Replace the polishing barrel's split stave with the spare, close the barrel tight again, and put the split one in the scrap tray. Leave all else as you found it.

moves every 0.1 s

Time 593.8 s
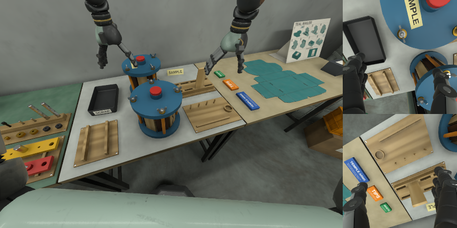C551 R560569371500600501400500506126t500425645i523574647m500574647r477574647e577495296 L441565378500600500600500494126t500576645i523426647m500426647r477426647e425496304

R500499498 L500499498
R500498498 L500498498
R500493499e497496503 L500493498e503496503
R500487499e498489503 L500487499e503489503
R500481498e498484503 L500481499e503484503
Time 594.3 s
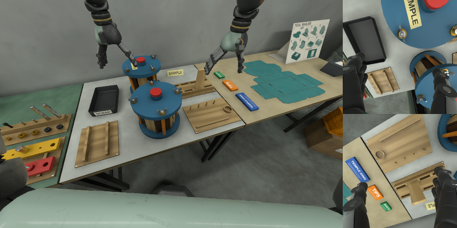C551 R560569371500600500400500506126t500425645i523574647m500574647r477574647e577494296 L441565378500600500600500494126t500576645i523426647m500426647r477426647e425495304

R501477498e496481502 L500477498e505481503
R501473498e493479502 L501473498e508479502
R500473499e493479502 L501473498e508479502
R500477499e496481503 L500477498e505481503
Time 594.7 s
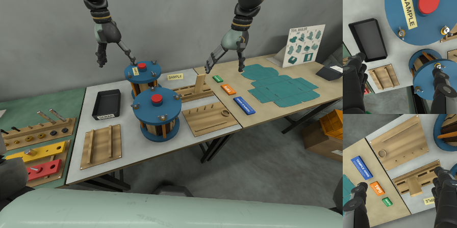C551 R560567371499600500400499506126t500425645i523574647m500574647r477574647e576494296 L441563378500600500600500494126t500576645i523426647m500426647r477426647e426496304

R500479499e497481503 L500479499e503482503
R500479498e498481503 L500479499e503481503
R500478498e498480503 L500478498e503480503
R500477498e497480503 L500477497e504480503
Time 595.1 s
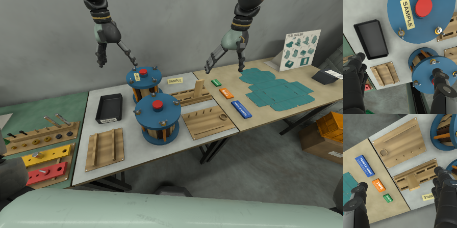C551 R560567371500600500400499506126t500425645i523574647m500574647r477574647e577493295 L441563378500600500600500494126t500576645i523426647m500426647r477426647e426495304

R500477498e496480503 L500477498e504481503
R500478498e497481503 L501478499e503481503
R500479498e497481503 L501479498e503481503
R501478499e496481503 L500478498e504481502
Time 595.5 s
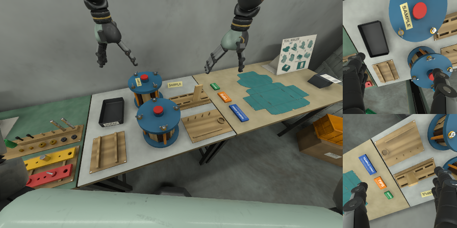C551 R560567371500600500400500506126t500425645i523574647m500574647r477574647e577495296 L441563378500600500600500494126t500576645i523426647m500426647r477426647e426496304

R500478499e496481503 L500477498e504481503
R500479498e497482503 L500479498e504482503
R500481498e498482503 L500481498e502482503
R500486498e501484503 L500486498e499484503
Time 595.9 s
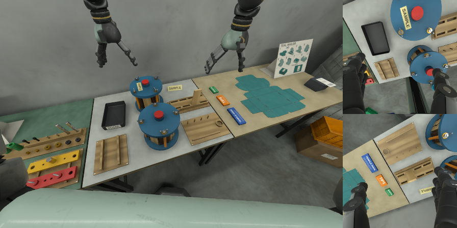C551 R560568371500600500400500506126t500425645i523574647m500574647r477574647e577495295 L441564378500600500600500494126t500576645i523426647m500426647r477426647e426496304

R500492498e500492504 L500492498e500492504
Re498499503 Le503499503
hold
hold
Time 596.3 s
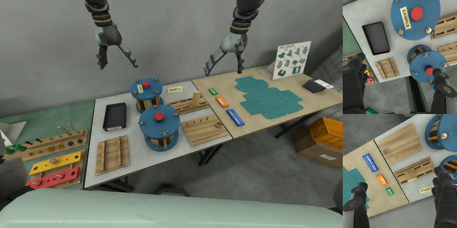C551 R560569371500600500400500506126t500425645i523574647m500574647r477574647e578495296 L441565378500600500600500494126t500576645i523426647m500426647r477426647e425496304

hold
hold
B500498504
B502491516
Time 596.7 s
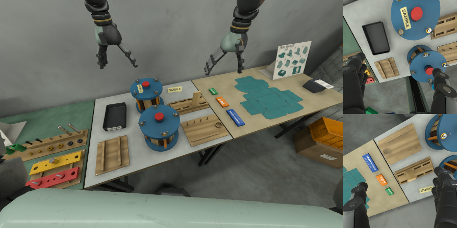C551 R560569371500600500400500506126t500425645i523574647m500574647r477574647e578495296 L441565378500600500600500494126t500576645i523426647m500426647r477426647e425496304

B504481533
B506471549
R504501499 B507465560
B508462566
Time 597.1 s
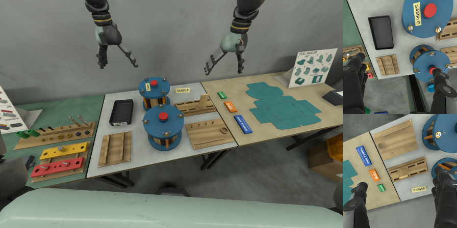C551 R560569371500600500400500506126t500425645i523574647m500574647r477574647e578495296 L441565378500600500600500494126t500576645i523426647m500426647r477426647e426496304

B508461568
B508462565
B507468557
B505475545
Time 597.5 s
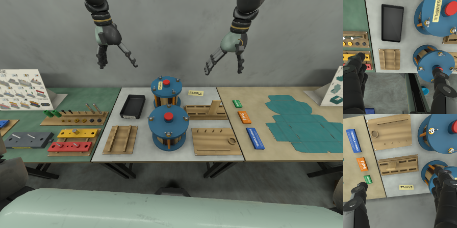C551 R560569371499600500400499506126t500425645i523574647m500574647r477574647e577495296 L441565378500600500600500494126t500576645i523426647m500426647r477426647e424496304

B503484529
B501493512
hold
hold
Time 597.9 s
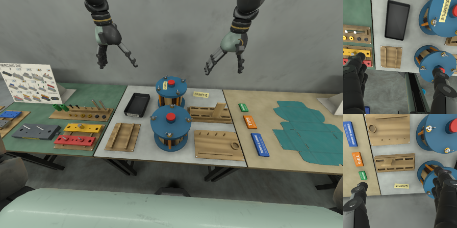C551 R560569371499600500400499506126t500425645i523574647m500574647r477574647e577495295 L441565378500600500600500494126t500576645i523426647m500426647r477426647e424496303

L499500498
hold
hold
hold
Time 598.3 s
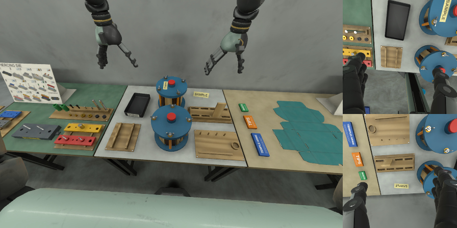C551 R560569371500600500400500506126t500425645i523574647m500574647r477574647e578495296 L441565378500600500600500494126t500576645i523426647m500426647r477426647e425496304

hold
hold
hold
R498501496t500503500i500497500m500497500r500497500 L503502498t500496500i500504500m500504500r500504500
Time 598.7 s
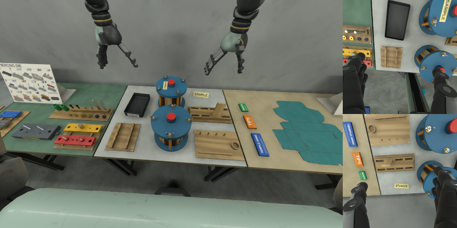C551 R560569371500600500400500506126t500425645i523574647m500574647r477574647e578495296 L441565378500600500600500494126t500576645i523426647m500426647r477426647e425496304

R495503494t500507500i500493500m500493500r500493500e499499500 L506504497t500493500i500507500m500507500r500507500
R492506492t500510500i500490500m500490500r500490500e500497497 L508506497t500490500i500510500m500510500r500510500e503500501
R490507489t500511500i500490500m500490500r500490500 L510507496t500489500i500510500m500510500r500510500e504499500
R486510485t500509499i500490499m500490499r500490499 L514510495t500490500i500511500m500511500r500511500e504500501
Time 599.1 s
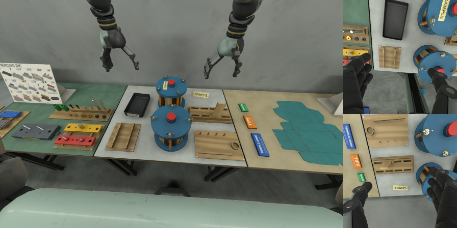C551 R556572367500600500400500506109t500436646i523562647m500562647r477562647e580494294 L445568377500600500600500494109t500565645i523438647m500438647r477438647e425496303

R482512483t500507500i500489500m500489500r500489500 L517514495t500492500i500511500m500511500r500511500e503502502
R480515481t500506500i500489500m500489500r500489500 L520516495t500494500i500511500m500511500r500511500e503504504
R479516480t500506500i500489500m500489500r500489500 L520516495t500495500i500511500m500511500r500511500
R478517479t500507500i500489500m500489500r500489500 L521517494t500494500i500511500m500511500r500511500
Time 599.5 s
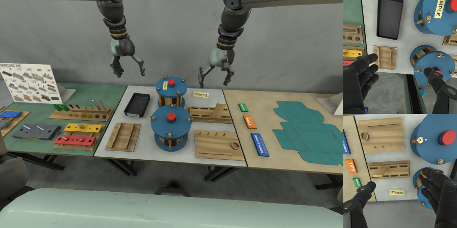C551 R547579360500600501400500506089t500442646i523549647m500549647r477549647e584495293 L453576376500600500600500494089t500558646i523451647m500451647r477451647e425496304

R477517479t500508500i500489500m500489500r500489500 L522519494t500493499i500511500m500511500r500511500
R477516479500500500500t500508499i500488500m500488500r500488500 L523519494t500491499i500511500m500511500r500511500
R478516479t500509499i500488500m500488500r500488500 L522518494t500490500i500512500m500512500r500512500
R478517479t500510500i500488500m500488500r500488500 L522518494t500490500i500512500m500512500r500512500
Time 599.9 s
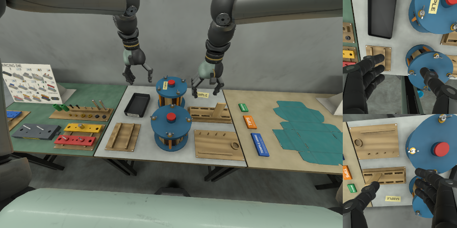C551 R537586351500600500400500506068t500451645i523536647m500536647r477536647e586498295 L463584374500600500600500494067t500549645i523464647m500464647r477464647e426500307

R477517479t500510500i500488500m500488500r500488500 L523518494t500490500i500512500m500512500r500512500
R476516478500500500500t500510500i500488500m500488500r500488500 L523518494500501500500t500490500i500512500m500512500r500512500
R477516479t500510500i500488500m500488500r500488500e491505507 L522518495t500490500i500512500m500512500r500512500e509514511
R477517479t500511500i500494500m500494500r500494500e490505507 L523519494t500489500i500507500m500507500r500507500
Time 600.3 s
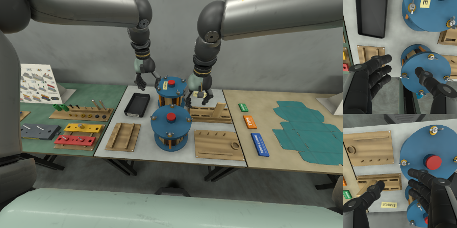C551 R527594343500600500400500506044t500461645i523523647m500523647r477523647e584500298 L473592372500600500600500493043t500538645i523477647m500477647r477477647e428504311

R477517479t500512500i500494500m500494500r500494500 L523518494t500489500i500506500m500506500r500506500
R478515479t500512500i500496500m500496500r500496500 L522516494t500488500i500504500m500504500r500504500
R478514480t500512500 L522516494t500487500
R480513481500501500500t500504500 L520515495t500495499i500503499m500503499r500503499
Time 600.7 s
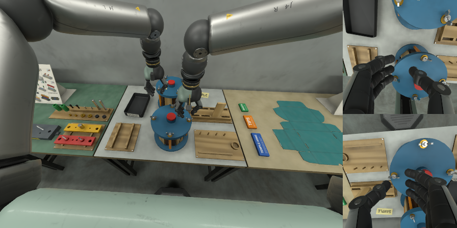C551 R517601334500600500400500506027t500474645i523518647m500518647r477518647e580503301 L482600370500600500600500493026t500525645i523482647m500482647r477482647e433509314

R481512482t500512497i500493498m500493498r500493498 L520514495t500482493i500510496m500510496r500510496
R482510484t500502500i500499500m500499500r500499500 L518512495t500498500i500501500m500501500r500501500
R484509485t500505500 L516510495t500498500
R485508486t500508498i500498499m500498499r500498499 L515508496t500491497i500503499m500503499r500503499
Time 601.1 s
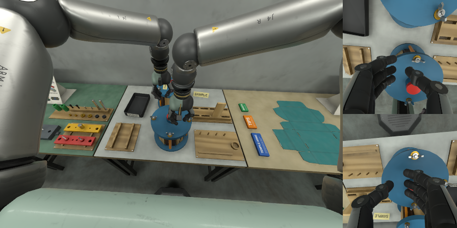C551 R510605329500600500400500507019t500479645i523516646m500516646r477516646e575505304 L489605369500600500600500493016t500519644i523485646m500485646r477485646e438512316

R485508486t500502500i500502500m500502500r500502500 L515507496t500502502i500497501m500497501r500497501
R486506486 L515507495t500500501
R485506486t500498501e487502503 L515507496i500496501m500496501r500496501
R486506487e487502503 L514506496t500502501
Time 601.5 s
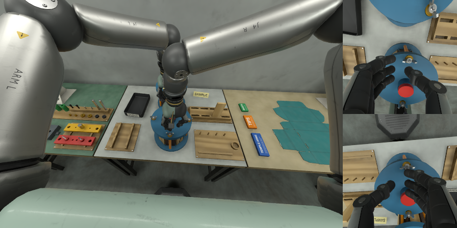C551 R503609322500600500400500507018t500481644i523517646m500517646r477517646e569506306 L497609367500600500600500493018t500518644i523483647m500483647r477483647e443514317

R488506488e489503504 L512506496
R489505489 L511505496
R490504490 L511505497
R494502494 L507502498
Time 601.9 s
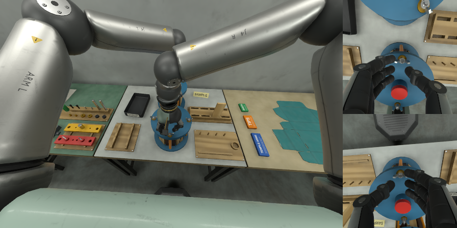C551 R498611318500600500400500507019t500481645i523517646m500517646r477517646e565508307 L501611366500600500600500493019t500519645i523483646m500483646r477483646e447517318

hold
hold
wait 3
R500499498 L499499498
hold
